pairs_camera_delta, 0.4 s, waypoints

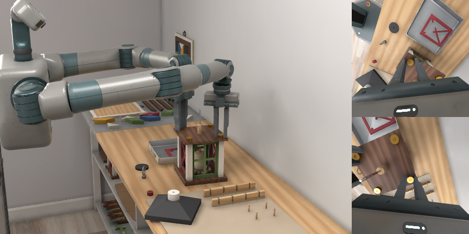R 175 66 2103, 1 95 31, 97 7 -23, 22. L 20 38 2190, 1 95 32, 57 -26 77, 31. Base. Camera 918, -1 -95 -31

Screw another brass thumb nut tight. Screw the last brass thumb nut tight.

R: position x=+0 y=+0 z=+0 rotation rx=+0.0 ry=-0.4 rz=-0.1 grip=-22 | L: position x=+0 y=-1 z=-1 rotation rx=-0.3 ry=-35.0 rz=-12.0 grip=+6 | base forward=+0 left=+0 turn_left=+0.0
